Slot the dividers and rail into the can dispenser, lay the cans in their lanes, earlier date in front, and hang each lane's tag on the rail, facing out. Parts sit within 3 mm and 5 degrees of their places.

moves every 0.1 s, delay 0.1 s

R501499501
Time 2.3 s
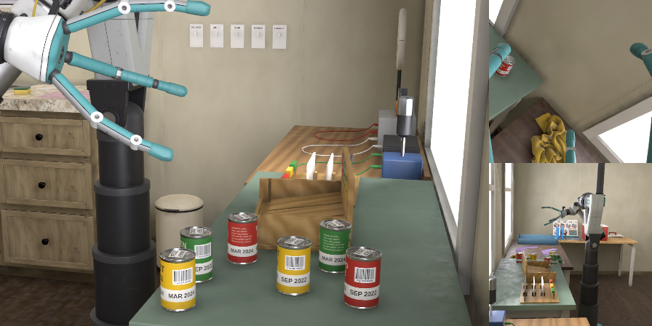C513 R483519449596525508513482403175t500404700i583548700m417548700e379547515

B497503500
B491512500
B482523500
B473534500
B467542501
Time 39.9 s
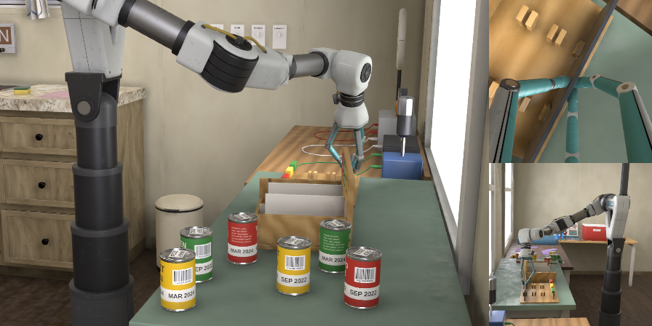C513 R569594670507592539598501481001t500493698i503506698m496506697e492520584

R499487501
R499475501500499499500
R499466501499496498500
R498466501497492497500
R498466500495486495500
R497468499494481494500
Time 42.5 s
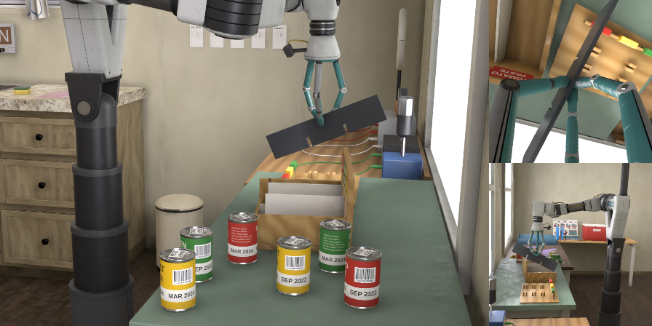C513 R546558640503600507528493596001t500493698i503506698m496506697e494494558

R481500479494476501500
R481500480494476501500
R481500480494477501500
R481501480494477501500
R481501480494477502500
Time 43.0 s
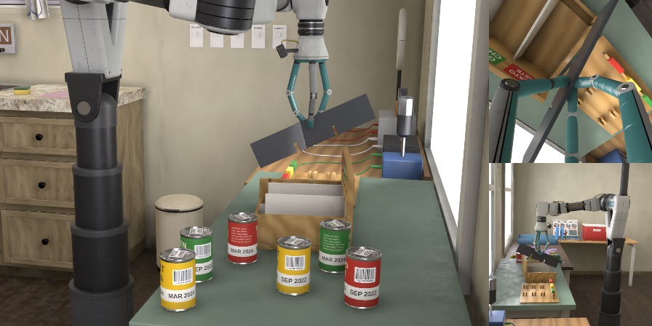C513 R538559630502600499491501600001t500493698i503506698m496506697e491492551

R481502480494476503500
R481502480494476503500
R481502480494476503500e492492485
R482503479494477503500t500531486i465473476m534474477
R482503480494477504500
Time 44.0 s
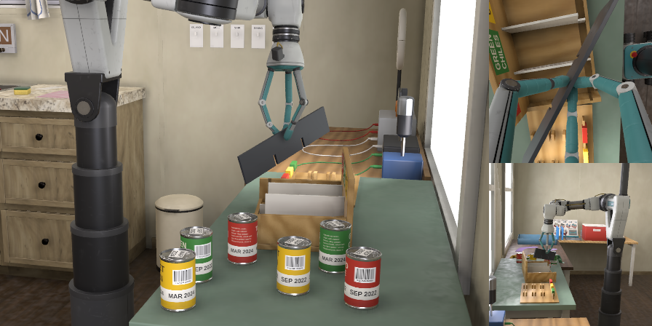C513 R522562609499598482427512568001t500493699i503505698m496505697e485488539

R482508481495477506500
R483509482494477507500
R483511482495477507500
R484515485495477507500
R486518487495478507500
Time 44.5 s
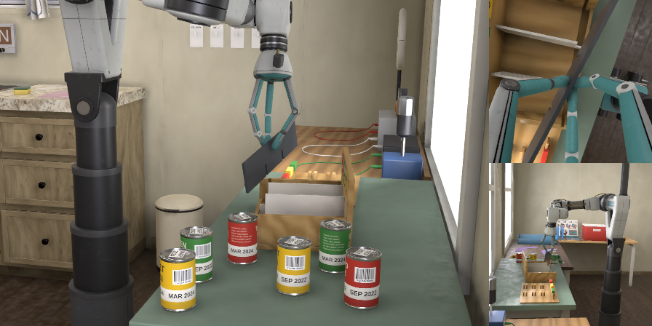C513 R514567600498597474407508537001t500493699i503505698m496505697e481488534

R490518491496481506500
R494515495497485505500
R497509499498491503500
hold
hold
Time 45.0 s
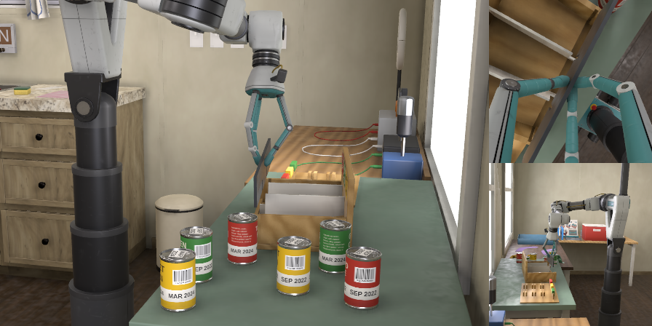C513 R511574595497595468401501510001t500493699i503505698m496505697e480491534

hold
R500499501500500500500
R501500500
R502502500500499501500
R503503499
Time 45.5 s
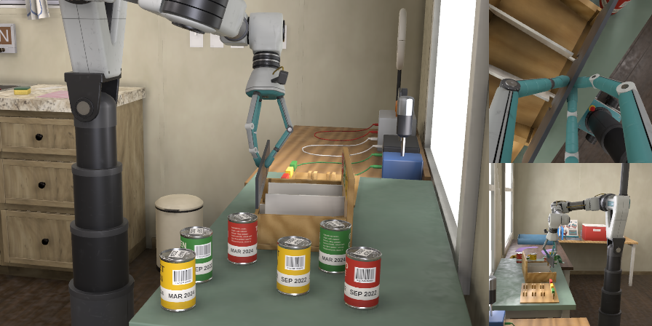C513 R511574595497595468400500509001t500493699i503505698m496505697e480491534

R503504500500499501500
R501505500
R500504501
R500503501
R500502501
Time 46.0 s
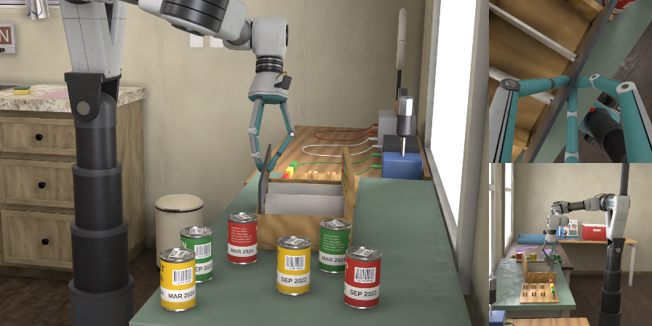C513 R512577594496595468400499508001t500493699i503505698m496505697e480492534

R498501501
R498501501499501500500
R498502501499500500500
R499503500
R499504500498500500500
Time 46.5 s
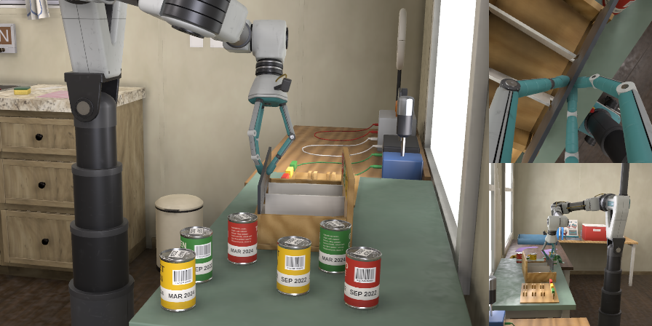C513 R512578594496594467400499509001t500493699i503505698m496505697e481493535

R499504500497500500500
R500504502496500500500i465472475
R500503503
R500501502498501500500
R499500501499500500500
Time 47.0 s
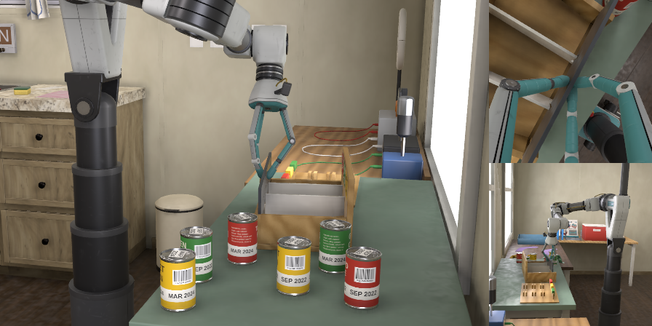C513 R512580594496593464400499509000t500493699i503505698m496505697e482494537

R498499501
R498501502499499500500
R499503503498500500500
R500505504
R500505503
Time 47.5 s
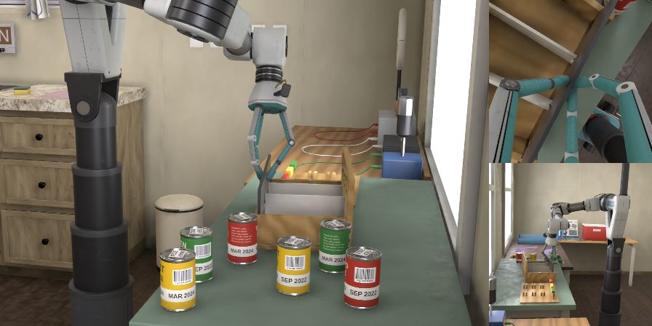C513 R512581594496592462400499509000t500493699i503505698m496505697e483494538

R500505502
R499505501
R499506502e500500500
R499506502
R499506502
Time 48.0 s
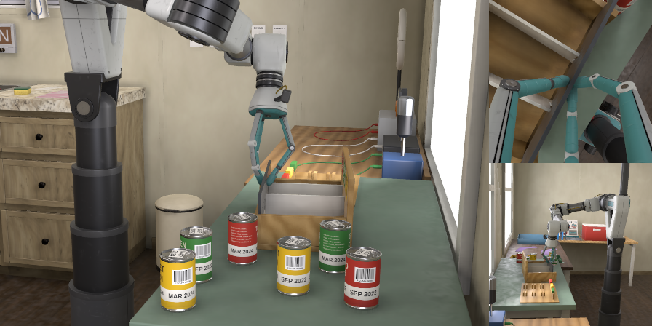C513 R512584594496592461400499509000t500493699i503505698m496505697e483496539

R499506501
R499505501
R499505501
R499505502
R499506501
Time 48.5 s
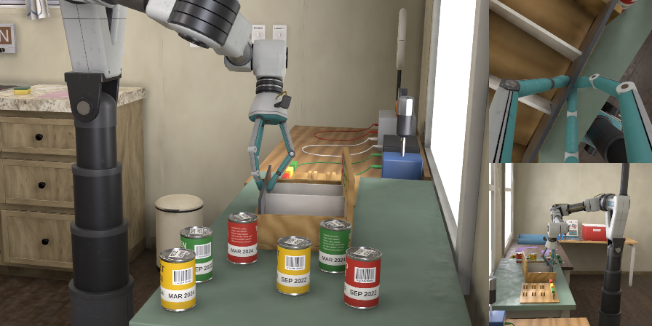C513 R512587594496592461400499509000t500493699i503505698m496505697e483497540

R499506501
R499506501
R499505502i466472475m534473476
R500505502
R500506501
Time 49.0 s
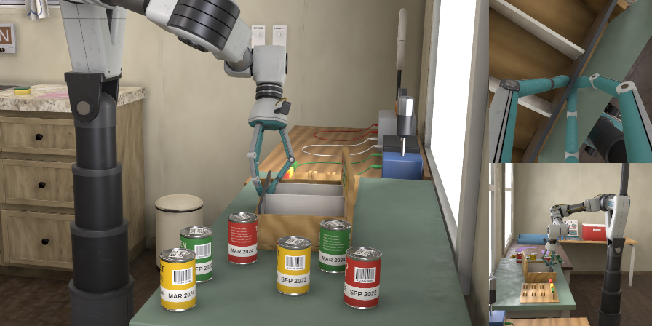C513 R512591594496592461400499509000t500492699i503505698m496505697e483499540

R499506501
R499506501
R499505501
hold
hold
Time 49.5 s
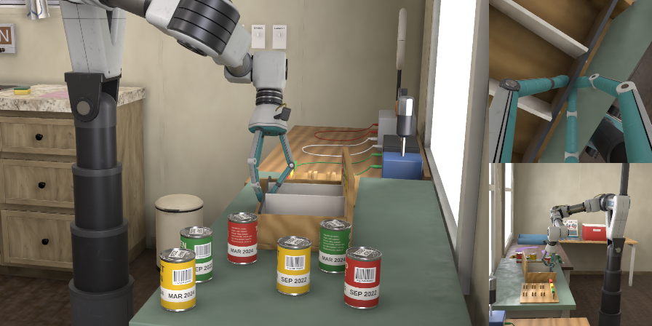C513 R512594594496592461400499509000t500492699i504505698m496505697e483500541

hold
Rt500520492i478482487m521483488
Rt500503499i496497499m504497499
Rt500499500i501500500m499500500
R500499501t500499500i501501500m499501500
Rt500499499i501501499m499501499
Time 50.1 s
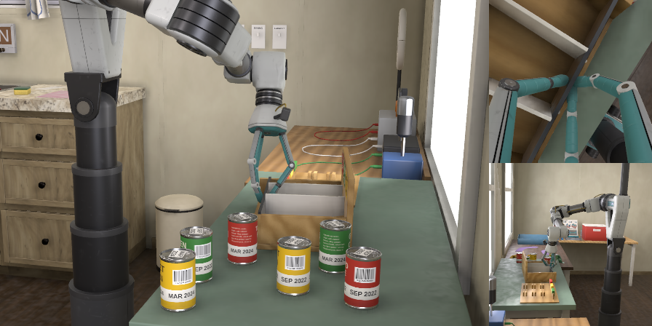C513 R512594594496592461400499509004t500490699i505506699m495506698e483500541

Rt500498500i502500500m498500500
Rt500492500i508503500m492503501
Rt500491501i513504501m487504502
Rm488504501
Ri505501501m495501501
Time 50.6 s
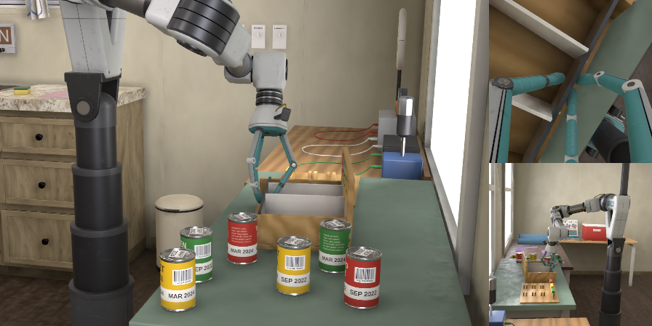C513 R512594594496592462400499509020t500483699i513509699m487509699e483500541

Rt500499500
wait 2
R498498501
R497497502
R497495501
R498490501t500496500i504502500m496502500
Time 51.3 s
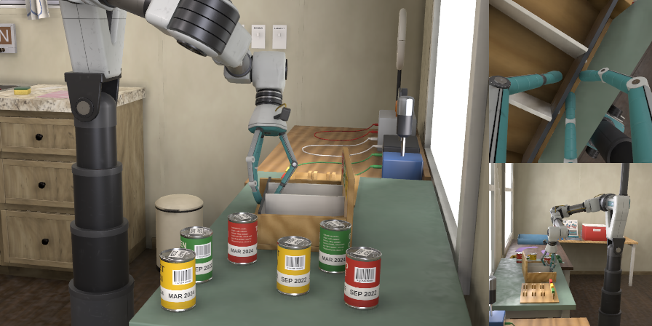C513 R512594594496592462400499509029t500480700i518510700m482510699e483500541

R499482501t500490500i508505500m492505500
R500472500499503499500t500485500i513507500m487507500
R500464495499509497500t500483500i515508500m485509500
R501461488499515494500t500485500i514508500m486508500e495469483
R502462477500519492500e490464478
